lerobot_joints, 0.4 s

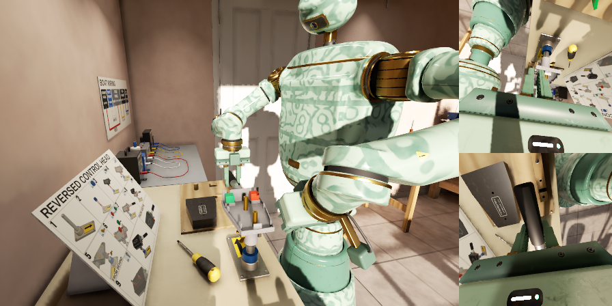R joints 56 21 -72 112 106 -132 50, 356 -56 145, 0 -1 -100, -98 18 0, 28. L joints 89 75 -108 105 145 -70 -68, 372 287 192, -11 -63 -77, 98 -17 0, 8. Torso joints 407. Base. Camera 635 598 455, -37 -89 -28, -92 38 -1
{"right_j1.pos": 55.7, "right_j2.pos": 21.4, "right_j3.pos": -71.9, "right_j4.pos": 112.2, "right_j5.pos": 105.6, "right_j6.pos": -131.9, "right_j7.pos": 49.7, "right_grip.pos": 25, "left_j1.pos": 89.2, "left_j2.pos": 74.8, "left_j3.pos": -107.7, "left_j4.pos": 105.3, "left_j5.pos": 145.3, "left_j6.pos": -70.3, "left_j7.pos": -68.2, "left_grip.pos": 7, "t1.pos": 406.8, "forward.pos": 0.0, "left.pos": 0.0, "turn_left.pos": 0.0}

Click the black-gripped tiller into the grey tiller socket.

{"right_j1.pos": 55.4, "right_j2.pos": 21.9, "right_j3.pos": -71.3, "right_j4.pos": 112.1, "right_j5.pos": 105.6, "right_j6.pos": -131.8, "right_j7.pos": 47.8, "right_grip.pos": 41, "left_j1.pos": 89.2, "left_j2.pos": 74.8, "left_j3.pos": -107.7, "left_j4.pos": 105.4, "left_j5.pos": 145.2, "left_j6.pos": -70.3, "left_j7.pos": -68.0, "left_grip.pos": 0, "t1.pos": 406.9, "forward.pos": 0.0, "left.pos": -0.2, "turn_left.pos": 0.0}
